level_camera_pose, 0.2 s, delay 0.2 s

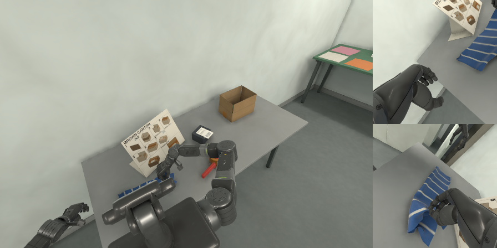R -214 1011 615, 1 100 1, -90 1 -43, 0, tips 19 45 122, 27 55 125, 5 52 124, -12 49 122, -28 51 109. L -609 942 369, -1 99 10, 15 10 -98, 45, tips 15 -17 124, 21 -77 125, 4 -77 125, -13 -78 122, -27 -79 109. Base. Camera 1876, -5 67 74, 100 8 0
R446753404501600501410501457000t500500500i500500500m500500500r500500500l500500500 L348735342499599510515510402045t500500500i500500500m500500500r500500500l500500500 B500500500

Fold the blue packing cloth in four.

R441746401505600503410506457000t500526485i493483492m500494496
